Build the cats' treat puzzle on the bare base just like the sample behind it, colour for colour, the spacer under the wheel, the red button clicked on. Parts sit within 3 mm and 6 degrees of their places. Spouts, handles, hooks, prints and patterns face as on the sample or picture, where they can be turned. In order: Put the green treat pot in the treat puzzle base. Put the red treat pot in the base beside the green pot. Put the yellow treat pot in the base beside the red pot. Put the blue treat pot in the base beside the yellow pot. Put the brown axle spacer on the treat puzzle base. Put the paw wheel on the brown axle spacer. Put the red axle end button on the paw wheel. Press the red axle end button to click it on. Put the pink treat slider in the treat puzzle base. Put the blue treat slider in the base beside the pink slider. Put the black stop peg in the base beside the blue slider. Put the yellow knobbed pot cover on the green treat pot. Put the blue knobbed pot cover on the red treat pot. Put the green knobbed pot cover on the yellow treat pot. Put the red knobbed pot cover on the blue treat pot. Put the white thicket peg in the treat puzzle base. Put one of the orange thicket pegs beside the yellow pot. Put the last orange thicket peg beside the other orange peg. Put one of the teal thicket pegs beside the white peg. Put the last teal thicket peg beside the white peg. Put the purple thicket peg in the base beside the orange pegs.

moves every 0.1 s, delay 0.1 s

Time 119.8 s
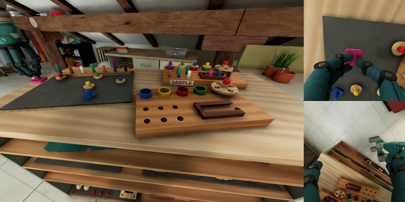C536 R596475219500600500415500447126t500425646i512574647m488574647e602441149 L396534345500600499486501599005t500511645i512490646m488489647e387421294 E546536

L553497490500501499500
L553499490
L554500490
L553500490
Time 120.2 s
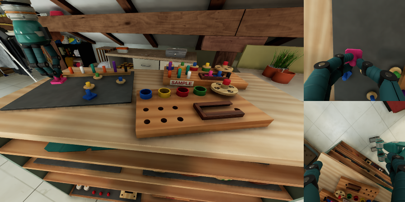C536 R596475219500600500415500447126t500425646i512574647m488574647e602441149 L419534340500600499487501599005t500511645i512490646m488489647e390420297 E546536

L553500490500500500500
L553500489
L553501489
L552501490
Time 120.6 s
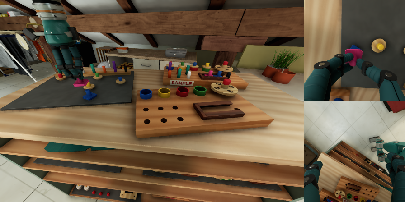C536 R596475219500600500415500447126t500425646i512574647m488574647e602441149 L443534336500600499487501599005t500511645i512490646m488489647e392427307 E546536

L552500491500501500500
L553500491500501499500
L554500490
L553500490e525546534
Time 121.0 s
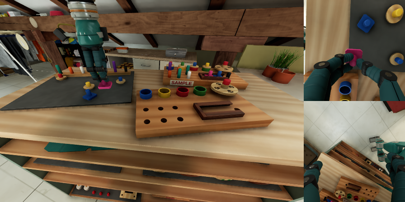C536 R596475219500600500415500447126t500425646i512574647m488574647e602441149 L466534331500600499488501599005t500511645i512490646m488489647e398444321 E546536

Re501503501 L553500491e534544533
L553501491e542541530
Re498497498 L553500491e546537525
L553501489
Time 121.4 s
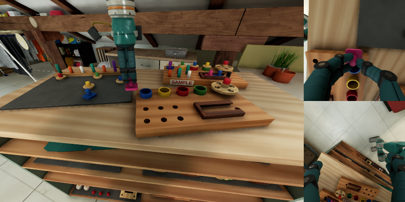C536 R596475219500600500415500447126t500425646i512574647m488574647e602441149 L489533327500600499488501599005t500511645i512490646m488489647e415462334 E546536

L553499490
L553502490
L554500490500501499500
L553500490
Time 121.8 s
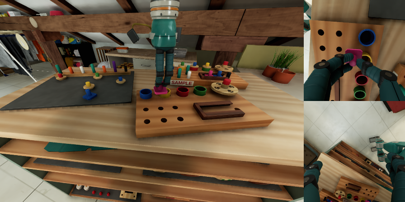C536 R596475219500600500415500447126t500425646i512574647m488574647e602441149 L513533322500600499489501599005t500511645i512490646m488489647e439474339 E546536

L553500490
L553500490
L554500490
L554500490
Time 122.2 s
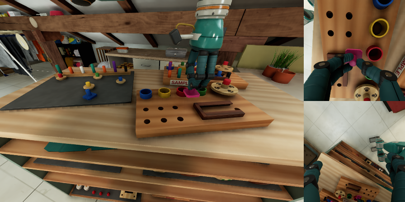C536 R596475219500600500415500447126t500425646i512574647m488574647e602441149 L536533317500600499489501599005t500511645i512490646m488489647e463478337 E546536

L551500491
L548501492500501499500
L541502493
L532503494
